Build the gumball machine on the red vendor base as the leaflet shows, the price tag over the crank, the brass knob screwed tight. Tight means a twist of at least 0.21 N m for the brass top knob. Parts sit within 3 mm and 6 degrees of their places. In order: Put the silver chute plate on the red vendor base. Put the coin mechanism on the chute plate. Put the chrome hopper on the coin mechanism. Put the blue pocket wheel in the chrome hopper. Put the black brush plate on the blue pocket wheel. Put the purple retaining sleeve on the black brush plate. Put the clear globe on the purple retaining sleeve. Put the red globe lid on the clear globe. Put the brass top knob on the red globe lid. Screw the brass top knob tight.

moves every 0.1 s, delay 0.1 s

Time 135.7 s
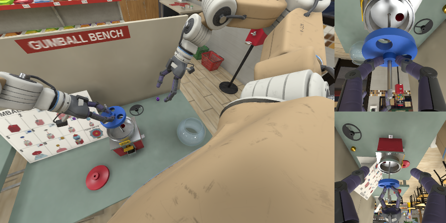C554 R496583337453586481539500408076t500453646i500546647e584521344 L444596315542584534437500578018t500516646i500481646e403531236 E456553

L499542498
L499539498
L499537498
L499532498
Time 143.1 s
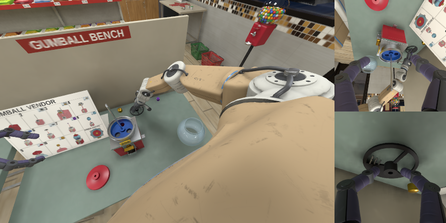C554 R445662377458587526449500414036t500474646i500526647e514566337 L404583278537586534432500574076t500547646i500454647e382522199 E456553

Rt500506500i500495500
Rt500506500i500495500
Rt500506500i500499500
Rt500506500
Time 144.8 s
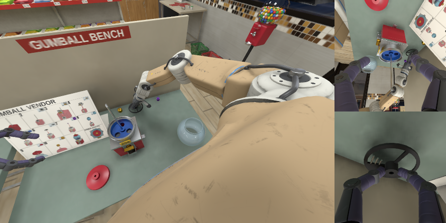C554 R446653376458587525449500414020t500484646i500520646e518558342 L404583278537586534432500574076t500547646i500454647e382521199 E456553

hold
hold
hold
R502498499
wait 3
R502487499e498491503
R502474498e503479507
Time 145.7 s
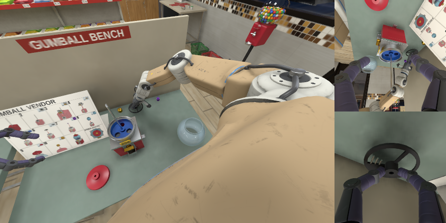C554 R446653376458587525449500414020t500484646i500520646e518558342 L404583278537586534432500574076t500547646i500454647e382521199 E456553

R501462497i500490497
R501455495t500508497i500488496
R501449493t500510496i500486495
R501447492t500511496i500484495
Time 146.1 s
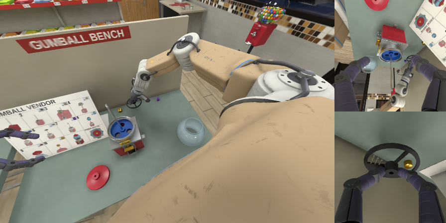C554 R446637375458587526448500414020t500484646i500520646e522547347 L404583278537586534432500574076t500547646i500454647e382522198 E456553

R501447489t500512495i500482494
R502447486t500513495i500481493e503467501
R502448482500501500500e502467499
R502449480500502500500e501470497
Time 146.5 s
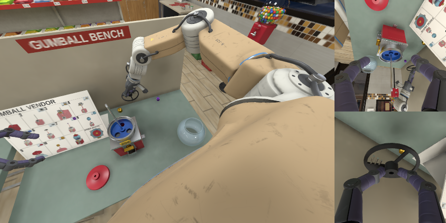C554 R446614370458587526448500414019t500484646i500519646e526533349 L404583278537586534432501574076t500547646i500454647e382521198 E456553

R501450477500503499500e498471494
R502452473e496471492
R502455470500502499500e495473491
R502456467500502500500e493471488
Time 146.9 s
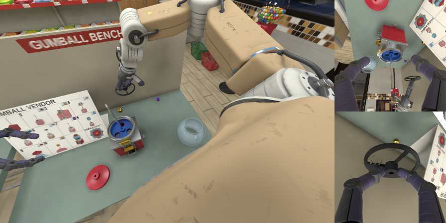C554 R447594361458587528446501416019t500484646i500519646e528520348 L404583278537586534432501574076t500547646i500454647e382522199 E456553

R502459463500502500500e491473486
R502461461500503499500
R501464457e487470480
R501469455500502499500e487463473
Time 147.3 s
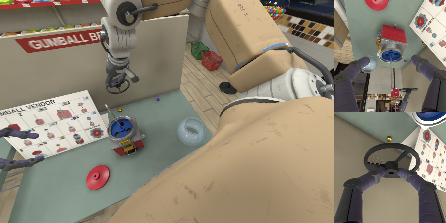C554 R448577345459586530442501418019t500484646i500519646e526507343 L404583278537586534433501574076t500547646i500454647e382521199 E456553

R501475454500502500500e487464469
R501480453500502500500e486469468
R500489454499502499500e483477469
R499498459499502499500e481487473
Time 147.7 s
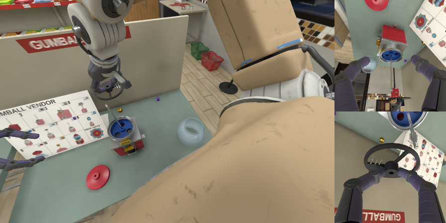C553 R448568326460586532440501420019t500484646i500519646e521493331 L404583278537586534433500574076t500547646i500454647e382522199 E456553

R497507473e482498484
R497512486500501500500t500511495i500484494
R499508495t500507498i500490497
Rt500506498i500492498
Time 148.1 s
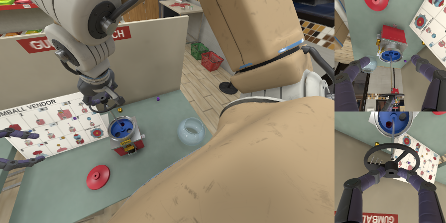C553 R446571317461586532438502421019t500484646i500520646e514490323 L404584278537586534432500574076t500547646i500454647e383522199 E456553

hold
hold
R502499500i500491497
hold
R502500501 L502499500
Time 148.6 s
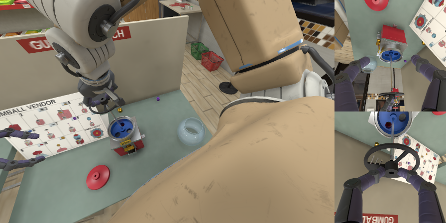C553 R446572316461586532438502421020t500484646i500520647e513490322 L404583278537586534432500574076t500547646i500454647e382522199 E456553

hold
hold
R502499500
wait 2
R501503499500501501500
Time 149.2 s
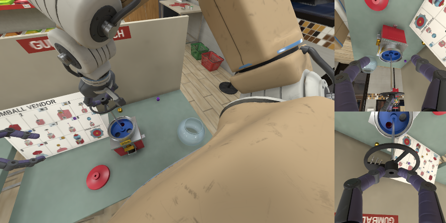C553 R446572317461586532438502421020t500484646i500520647e513491323 L404584278537586534432500574076t500547646i500454647e383522199 E456553

R501507498
R502509498
R502510499
R502516500
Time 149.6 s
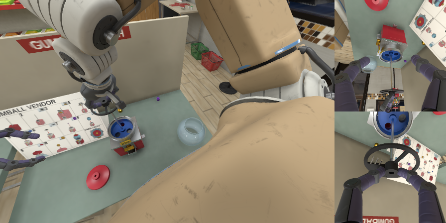C553 R446575316461586532438501422020t500484646i500520647e512492323 L404584278537586534432500574076t500547646i500454647e383522199 E456553

R502524500
R502532500
R502539500
R502542499t500507497i500490497e482526502
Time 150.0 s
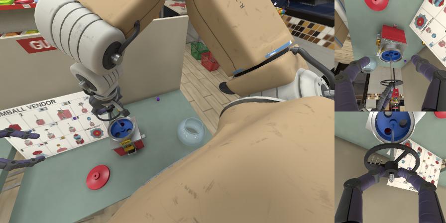C553 R446585316461586532438501422020t500484646i500520647e507498324 L404584278537586534432500574076t500547646i500454647e382522199 E456553

R502542499t500508497i500488496
R502542499t500510496i500486495
R502541500t500511496i500484494
R502538500t500512495i500482493
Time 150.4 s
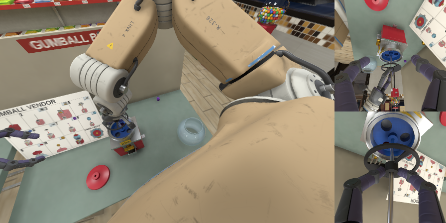C553 R446604316461586532438501422020t500484646i500520647e500510325 L404583278537586534432500574076t500547646i500454647e383522199 E456553

R502533499t500513495i500481493
R502523499
R502514500
R502509500t500511495i500484494e497508499
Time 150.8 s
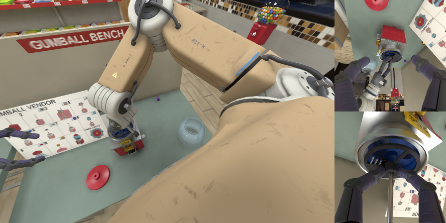C553 R446618316461586532438501422019t500484646i500520646e496521326 L404584278537586534432500574076t500547646i500454647e383522199 E456553

R502507500t500507497i500490497e497505498
R501504499t500506498i500492498
hold
Rt500507498i500489497
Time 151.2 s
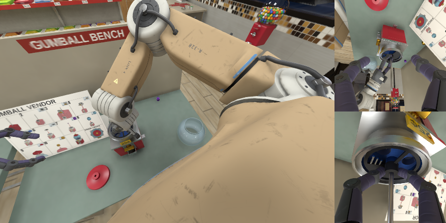C553 R446622316461586533438501422019t500484646i500520646e495523326 L404584278537586534432500574076t500547646i500454647e383522199 E456553

Rt500509497i500487496
Rt500510496i500485495
Rt500512496i500484494
R502500500t500513495i500481493
R502499500
R501498500t500510496i500485495
Rt500503499i500495499
Rt500499500i500501500
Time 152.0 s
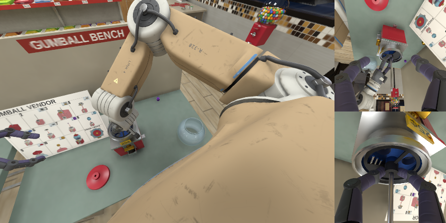C553 R446622316461586532438501422019t500484646i500519646e495523326 L404584278537586534432500574076t500547646i500454647e383522199 E456553

Rt500497500i500503500
Rt500495500i500505500
Rt500489500i500509500
Rt500491500i500506500
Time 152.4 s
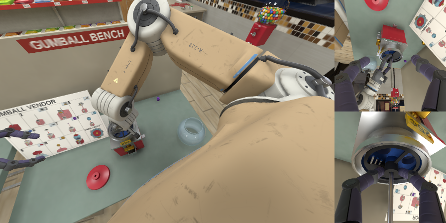C553 R446622316461586532438501422025t500481646i500522647e495523326 L404584278537586534432500574076t500547646i500454647e383522199 E456553

R502499499i500502500
R503498499t500499500
R506493496
R510487493
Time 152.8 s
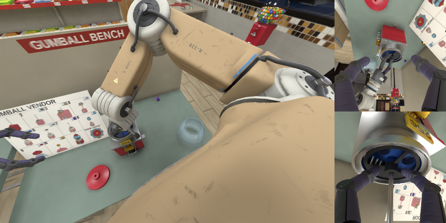C553 R446621316461586532438501422039t500472646i500528647e495523326 L404584278537586534432500574076t500547646i500454647e383522199 E456553

R513483490
R514483489
R512484490
R509488493
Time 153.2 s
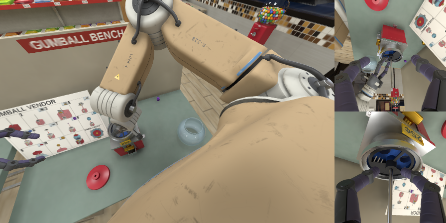C553 R451615313460586532438501422038t500473646i500527647e496518324 L404584278537586534432500574076t500547646i500454647e383522199 E456553

R506493496
hold
hold
hold
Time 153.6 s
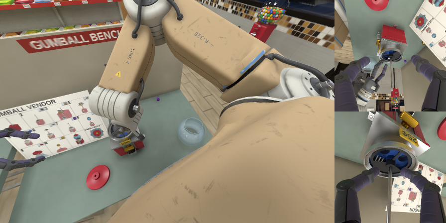C553 R453613311461586532438501422038t500473646i500527647e496516323 L404584278537586534432500574076t500547646i500454647e383522199 E456553

R511493501500501500500t500499500i500501500
R521488505500502500500
R528489518500503500500
R531494531500503500500
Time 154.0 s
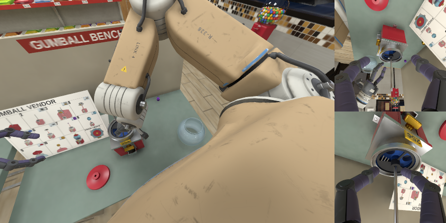C553 R458610313461586533436501423039t500472646i500528647e497513324 L404584278537586534432500574076t500547646i500454647e383522199 E456553

R531499541500503500500e539499536
R529502546500503500500e547504538
R525505547500503500500e552510537
R523507547499504500500e558520536
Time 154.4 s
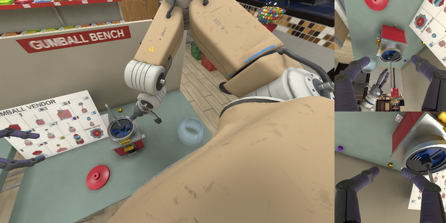C554 R470610330463586534433501426040t500472646i500528647e513512338 L404583278537586534432500574076t500547646i500454647e382521199 E456553

R522509548500504500500e561525532
R522511547500503500500e555526522
R519512546500503500500e551527515
R519514548500504500500e547527510
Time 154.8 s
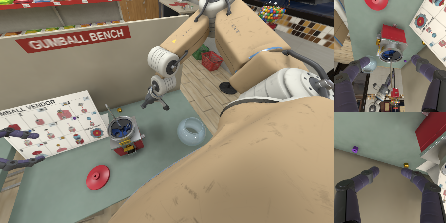C554 R479615351465587535429500429040t500472646i500528647e537521351 L404583278537586534432500574076t500547646i500454647e382521199 E456553

R517516547500503500500
R516519545500503500500
R514522545500503500500e520524502
R512524543500503500500
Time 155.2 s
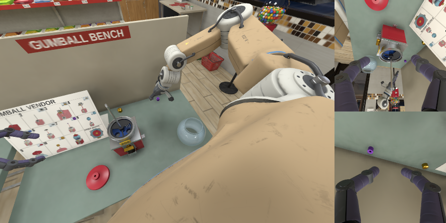C554 R486623372467587536426500433040t500472646i500528647e554531354 L404583278537586534432500574076t500547646i500454647e382522199 E456553

R510529541501503500500
R507532537501503501500
R503535531500503501500
R499534523500503500500
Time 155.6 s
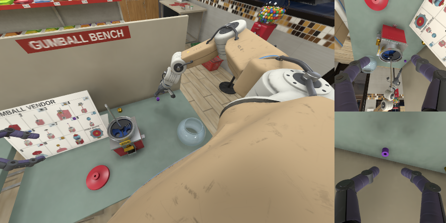C554 R490637390469587538422500437040t500472646i500528647e556540354 L404583278537586534432500574076t500547646i500454647e382522199 E456553

R497527514
R496518506501501501500
R497509500
hold
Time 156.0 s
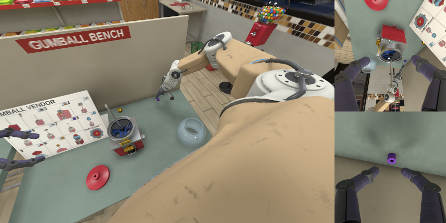C554 R489648396470587538421500439040t500472646i500528647e550548353 L404583278537586534432500574076t500547646i500454647e382522199 E456553

hold
hold
hold
R499498498
R498498497
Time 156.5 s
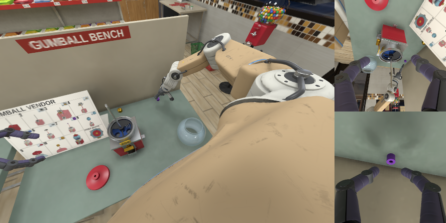C554 R489648396470587539421500439040t500472646i500528647e550549353 L404583278537586534432500574076t500547646i500454647e382522199 E456553

R498497497
hold
hold
hold
R497509504
